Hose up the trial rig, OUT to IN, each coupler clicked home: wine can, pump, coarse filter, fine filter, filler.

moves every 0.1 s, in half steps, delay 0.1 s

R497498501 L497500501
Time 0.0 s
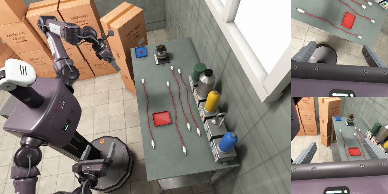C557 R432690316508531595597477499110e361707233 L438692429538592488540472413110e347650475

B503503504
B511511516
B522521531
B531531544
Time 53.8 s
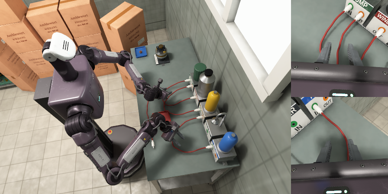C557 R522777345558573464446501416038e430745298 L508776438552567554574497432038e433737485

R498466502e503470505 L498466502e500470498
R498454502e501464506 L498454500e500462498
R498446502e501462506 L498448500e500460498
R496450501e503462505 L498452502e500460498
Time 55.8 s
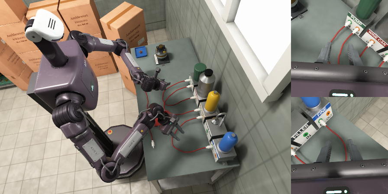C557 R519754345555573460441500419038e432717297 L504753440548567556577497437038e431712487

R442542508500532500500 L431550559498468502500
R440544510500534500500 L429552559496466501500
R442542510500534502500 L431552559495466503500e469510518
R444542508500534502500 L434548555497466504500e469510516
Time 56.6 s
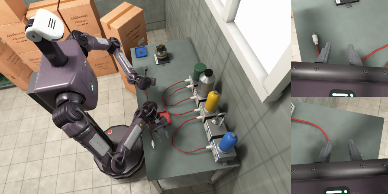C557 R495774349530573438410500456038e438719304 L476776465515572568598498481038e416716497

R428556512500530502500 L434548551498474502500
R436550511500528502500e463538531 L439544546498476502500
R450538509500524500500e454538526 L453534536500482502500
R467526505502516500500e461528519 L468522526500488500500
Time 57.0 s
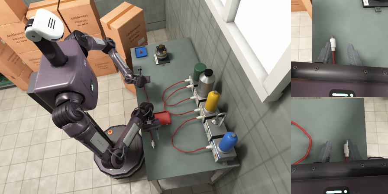C557 R480786352514573433402499479038e433726311 L462787477500573568600499501038e406718500

R484512500e480514511 L484510512500494500500
R494502499500502500500e493504505
hold
hold
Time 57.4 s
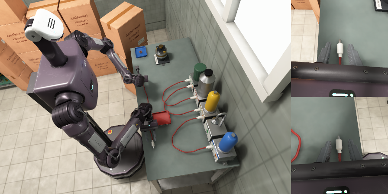C557 R476790353509573432401499486038e428729313 L457790481496573568600500506038e402719501

hold
hold
L498498498
L499498496
R500500498
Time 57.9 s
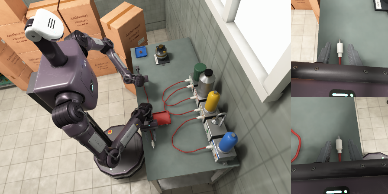C557 R476790353509573432401499486038e428729313 L457790480496573568600500506038e403719501

hold
R498498498
hold
R498506498 L498506500
R499520496 L499520504
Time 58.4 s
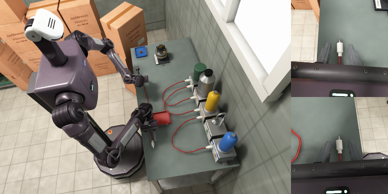C557 R476790352509573432401499486038e428729313 L458790480496573568600500506038e403719501

R501532492 L501532506
R501538492 L501536506
R501536492 L499534506
R501530494 L499530506
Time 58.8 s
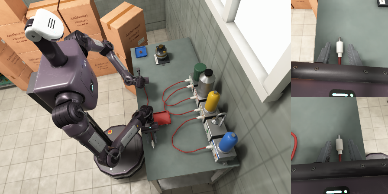C557 R476796351509573432401499487038e427730314 L458797482496573568600500506038e401722498

R501520496 L500520502
R498508498 L500508500
hold
hold
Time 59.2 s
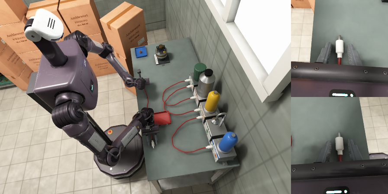C557 R477801350509573432401500486038e427731315 L458801482496573568600500506038e401724495

R498502498500500500462 L500502500498500500462
hold
hold
hold
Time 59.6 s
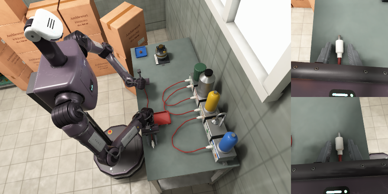C557 R477801350509573432401500486038e427731315 L458801482495573568600500507037e400724495

L498502500
hold
hold
hold
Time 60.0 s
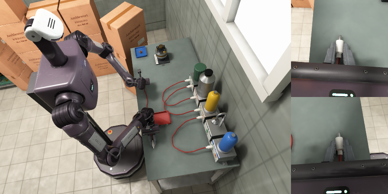C557 R477801350509573432401500486016e427731315 L459801482495573568600500507016e400724495

hold
hold
R496478499 L496478499500502500500
R498452500500496500500 L496454499500504500500
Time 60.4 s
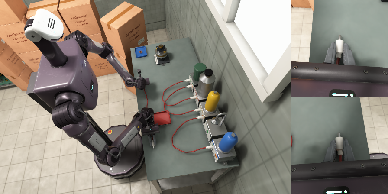C557 R477801350509573432401500486016e427731315 L458801482496573568600500506016e400724495

R504428501500492500500 L503430496500508500500
R508418501500486500500 L509416493500512500500e519462535
R517428506500478500500e505490480 L520426487500520500500
R525444510500470500500e506490487 L529446482502530500500
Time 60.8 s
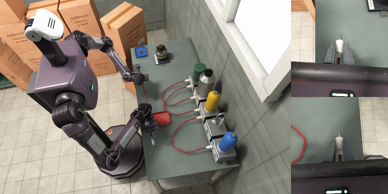C557 R478785351515573434403500477016e428728310 L460785481502574568600500498016e402717503

R532460515498466500500 L538460475502534500500
R538468517498464500500 L545468470500534500500
R540476520500464500500 L545476468500534500500
R540484520502464500500 L547482466500534498500
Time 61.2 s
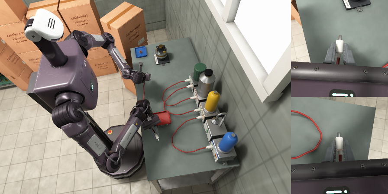C557 R486776355532573439412499453016e430725307 L469777476518573566596500472016e406713506

R542488520502464500500 L549486465498532498500
R543488522500464500500 L552488463498534500500
R547488525500464498500 L556490459500534500500
R549492527500464498500 L559492456500534500500
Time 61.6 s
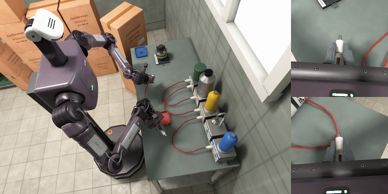C557 R496774360548573451428499430016e434722305 L481774468535573558586500448016e409713505

R551494527500466500500 L559494454500532500500
R547496527502468500500 L556496457500530498500
R535496521502476500500 L543494466498524498500
R522496513500484500500 L528496476498516500500
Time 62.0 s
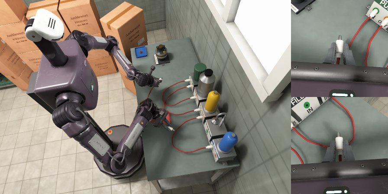C557 R508773366558573464448500414016e439718304 L495773458548573549571500430016e412715500

R511496508500490500500 L512498488500508500500
hold
hold
hold
hold
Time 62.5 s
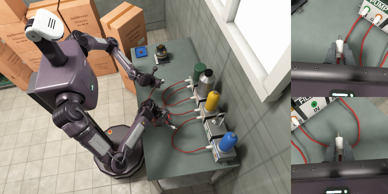C557 R510773367560573468454499411016e440717304 L497773456550573546567500426016e413716498

hold
R498500500 L496500499
hold
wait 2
B500497500
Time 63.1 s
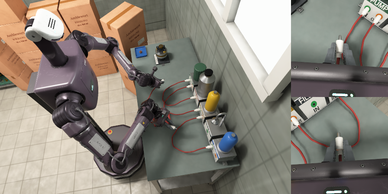C557 R510773367560573468453499412016e440717304 L497773456550573546567500426016e413716498

B500489500
L498498498 B501478500
B502468500
R500502486 B503458500
